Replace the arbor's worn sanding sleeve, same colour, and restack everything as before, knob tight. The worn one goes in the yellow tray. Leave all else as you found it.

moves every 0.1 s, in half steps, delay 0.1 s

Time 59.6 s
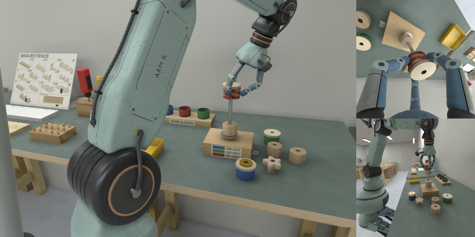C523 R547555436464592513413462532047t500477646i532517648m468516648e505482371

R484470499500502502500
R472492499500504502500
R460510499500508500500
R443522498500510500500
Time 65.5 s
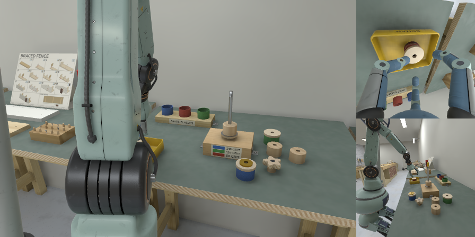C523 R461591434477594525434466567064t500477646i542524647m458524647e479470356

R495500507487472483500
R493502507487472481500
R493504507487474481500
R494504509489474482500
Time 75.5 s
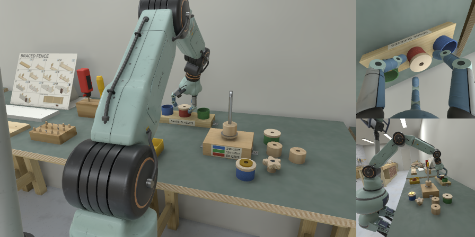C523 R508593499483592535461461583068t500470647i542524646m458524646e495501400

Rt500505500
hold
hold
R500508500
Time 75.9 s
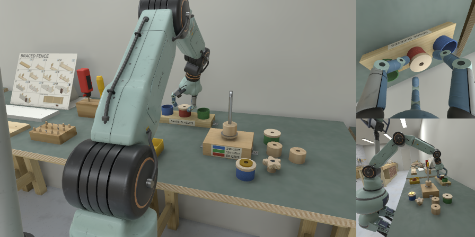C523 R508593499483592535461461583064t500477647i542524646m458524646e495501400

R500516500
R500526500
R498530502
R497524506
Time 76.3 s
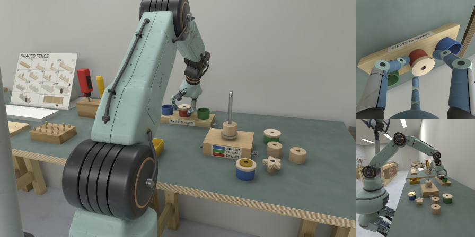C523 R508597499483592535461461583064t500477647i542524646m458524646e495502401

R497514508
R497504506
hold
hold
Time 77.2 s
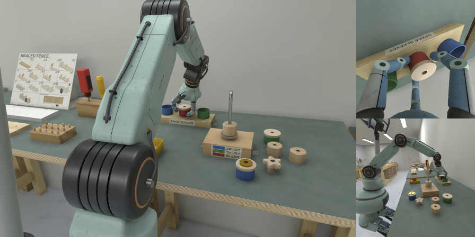C523 R507600500483592535461461583054t500477647i536521647m464520647e495504403

Ri492495500m508496500
Ri491495500m508495500
Ri490495499m509495499
Rm509496499
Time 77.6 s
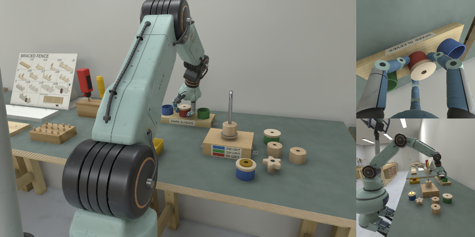C523 R507600500483592536461461583048t500477647i532517648m468517648e495504403

Rm509497499
Rt500502499m509498499
Ri492498498
Rt500503499
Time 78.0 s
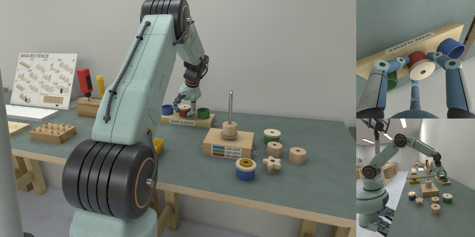C523 R507600500483592536461461583047t500477647i531516648m468517648e495504403

hold
hold
R500496500
R502486498
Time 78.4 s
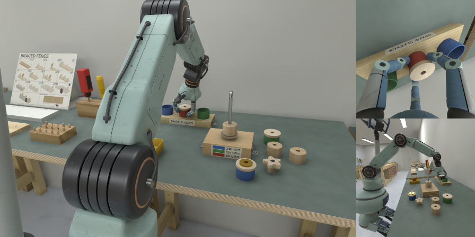C523 R507600500483592536461461583047t500477646i531517648m468517648e495504403

R506472491500496500500
R512462480500492500500
R522456465500488500500
R533450451500482500500
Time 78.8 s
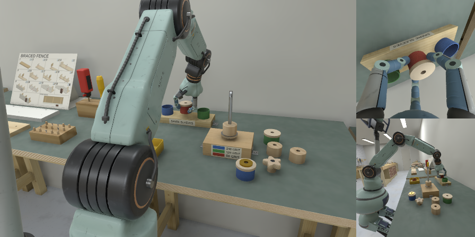C523 R509593497482592535458461582047t500477647i531516648m468517649e495501400

R539444440500478500500
R542440434498476500500
R545436431498476500500
R545438431500476500500
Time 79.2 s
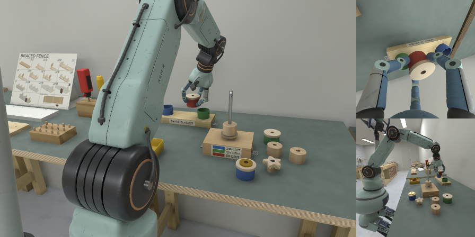C523 R518580483477592532445461573047t500477646i531516648m468517649e498493391

R545436431500474500500
R545436429498474500500
R545436429498474500500
R545436431498474500500
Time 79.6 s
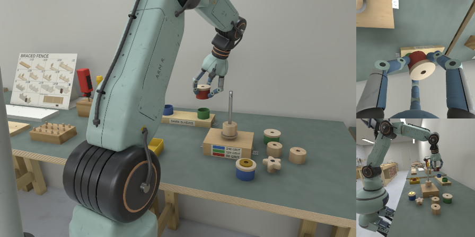C523 R527567468472592527432461562047t500477647i531516648m468517649e500486381

R545436431498474500500
R545438431498474502500
R543438432498476502500
R542444438500478500500
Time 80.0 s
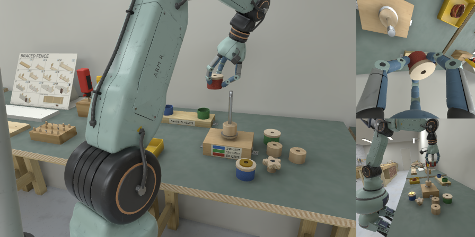C523 R536553452467592521421461548047t500477646i531516648m468517649e501482375

R537456444500478500500
R531470451498478500500
R525492462498482500500
R519512471498488500500
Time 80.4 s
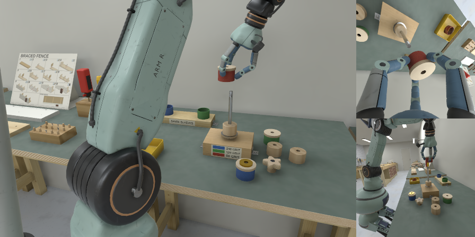C523 R544544440464592515415461534047t500477646i531516648m468517649e504481371

R514534480
R508552487
R503556492
R500550498500500500500
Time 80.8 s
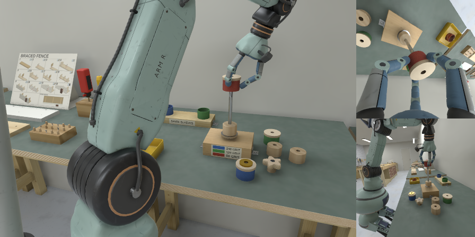C523 R546552436463592513413461531047t500477647i531516648m468517649e505482371

R500536500
R500522500
R500510500
hold
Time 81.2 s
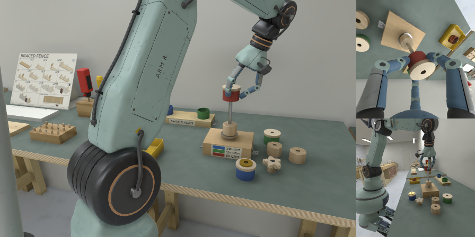C523 R546560436463592513413461531047t500477646i531516648m468517649e506482372

hold
R500500500
R500504500
R500508500
R500510500
R500508500
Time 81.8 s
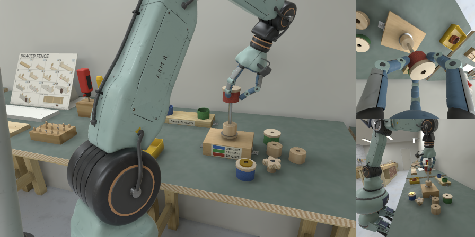C523 R546561436463592513413461531047t500477647i531516648m468517649e506483372

R500506500
hold
hold
hold
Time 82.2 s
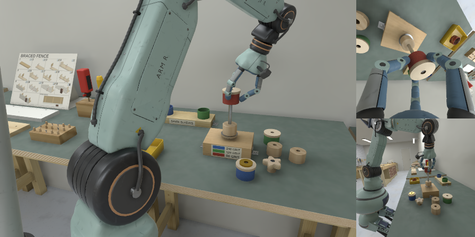C523 R546562436463592513413461531047t500477647i531516648m468517649e506483372

R500508500
R500522500
R500542500
R500558500
R500564500
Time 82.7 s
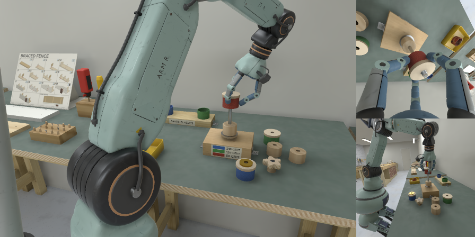C523 R546567436463592513413461531047t500477647i531516648m468517649e507484373

R500560500
R500542500
R500526500
R500512500
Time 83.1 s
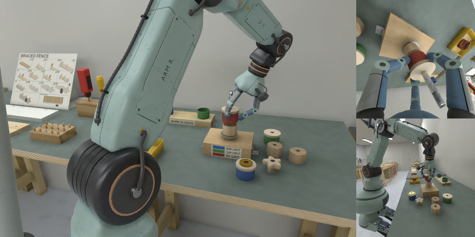C523 R546579436463592513413461531047t500477647i531516648m468517649e510486375

hold
hold
hold
R500500498
R500504498
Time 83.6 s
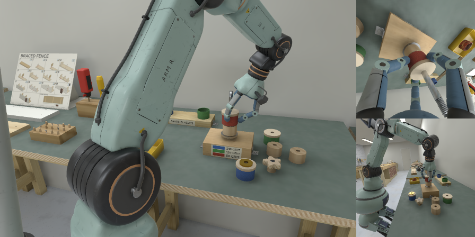C523 R546581436463592513413461531047t500477647i531516648m468517649e510487376

R500508500
R500510500
R500508500
hold
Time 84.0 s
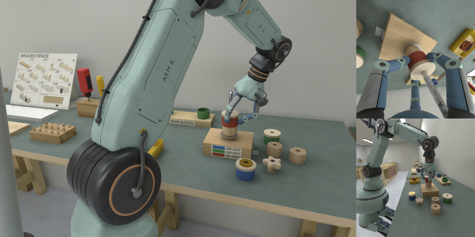C523 R546582436463592513413461531047t500477646i531516648m468517649e510487376

hold
hold
R500506500
R500516500
R500526500
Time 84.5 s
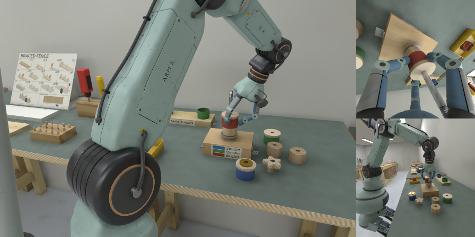C523 R546584436463592513413461531047t500477647i531516648m468517649e511487376

R500532500
R500528500
R500518500
R500508500
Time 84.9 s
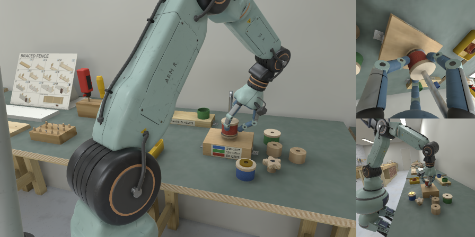C523 R546590436463592513413461531047t500477647i531516648m468517649e512489378

R500502500
hold
hold
R500502500t500499500i496499499m505499499
Rt500501500i499500500m501500500
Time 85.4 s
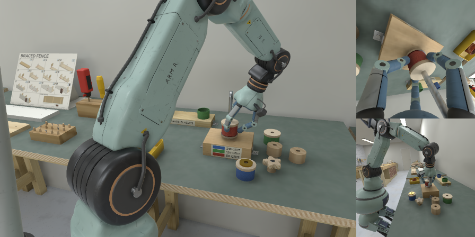C523 R546590436463592513413461531047t500477647i532516648m468517649e513489378

R500502500t500498500i502501500m498501500
Rt500496500i503502500m496502500
Rt500484500i507505499m492505499
Rt500475500i515510498m486509498
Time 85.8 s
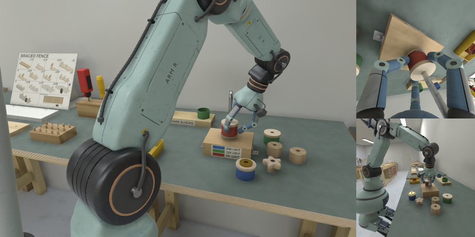C523 R546591436463592513413461531052t500475647i534517648m466518649e513490378

Rt500479500i509507499m492506498
R500498500i504504499m497503499
R502484500m501500499
R507470497t500499500
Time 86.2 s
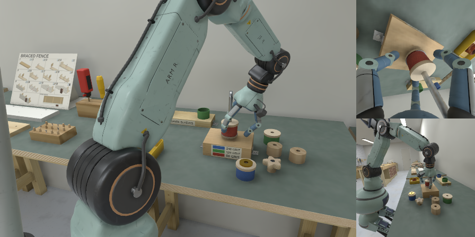C523 R546590436463592513413461531084t500452647i544525647m456525647e513490378

R524466490499500496500i499499500
R544472481498500489500m501500500
R568492474495500483500
R587514467492500478500
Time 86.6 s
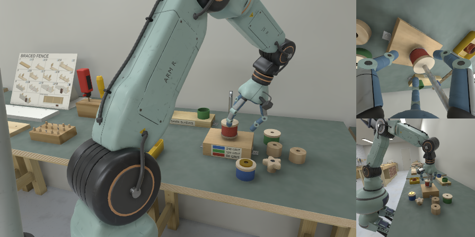C523 R552584434467594512412465532083t500451647i543525647m457525647e512488376

R596528462492500478500
R598530461492500476500
R597530460492500476500
R597530460490500476500
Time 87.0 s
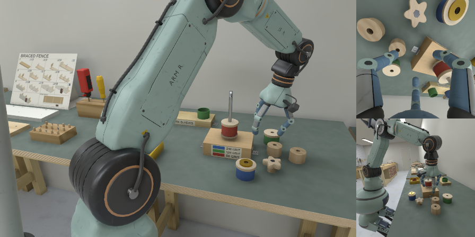C523 R572589426482598507408481533082t500451647i543524647m458525647e518491376

R588532465492500476500
R574532471494500479500
R548532482496500487500
R522530492
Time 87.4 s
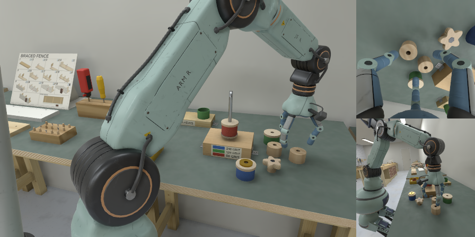C523 R591595418498600501406497534082t500451647i543524647m458525647e525496376

R507518497498500498500
hold
R500502502
hold
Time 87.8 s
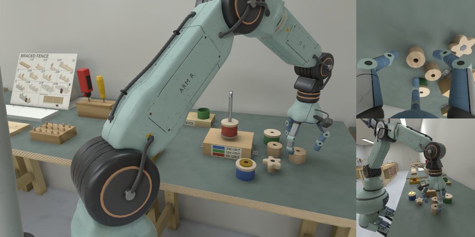C523 R594599417500600500406500534082t500451647i543524647m458525647e527498377

hold
hold
R500512500t500512500i490494500m510494500
R500526500
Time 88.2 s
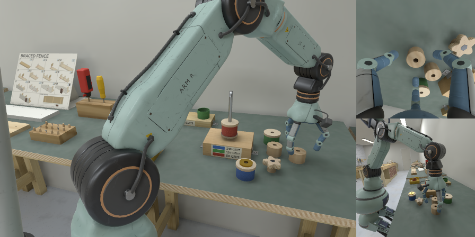C523 R594600417500600500406500534082t500451647i543524647m458525647e527499377

R500534500t500512500i489494500m510494500
R502530500t500513500i489494500m511494500
R500520500t500513500i489494500m511494500
Rt500513500i489494500m511494500
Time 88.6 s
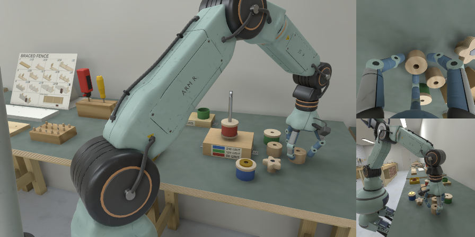C523 R594606417500600500406500534051t500468647i529517647m471517647e529501378

Rt500502500i495497500m510494500
Rt500505497i493495496m506496497
Rt500509496i488492494m510493495
Rt500511495i486493494m510494494
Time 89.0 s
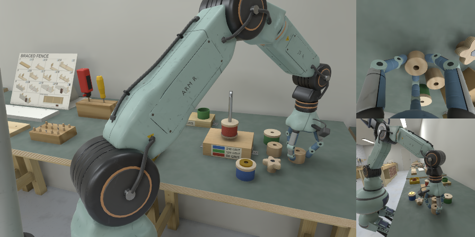C523 R594606417500600500406500534043t500471647i527515647m475515648e529501378

Rt500511496i486492495m512494495
Rt500512495i485491494m513493494
Rt500513495i484489493m515492493
Rm516491493
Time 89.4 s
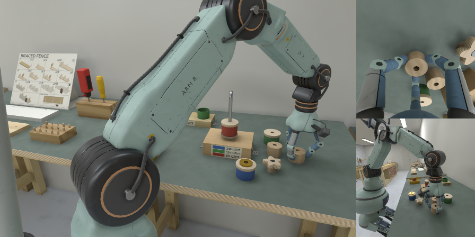C523 R594607417500600500406500534042t500472646i526516647m475515646e529501378

R500496500t500513495i483488492
R500486500
R496470501
R481448507
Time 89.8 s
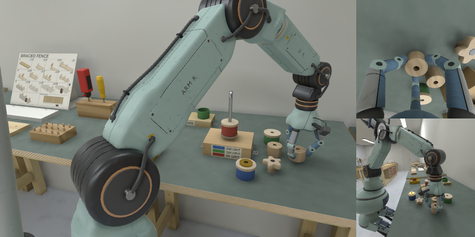C523 R594604417500600500406500534042t500472646i526515647m475515646e529501378

R463430514
R447422521
R439424526
R434424527
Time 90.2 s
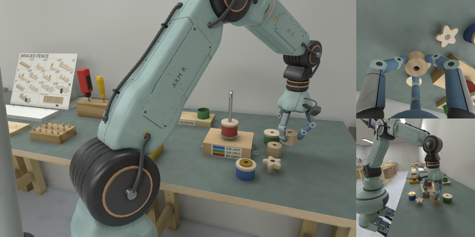C523 R585589420501600500406501534042t500472646i526515647m475515646e521493376

R432422526
R435424525
R435424525
R434422527
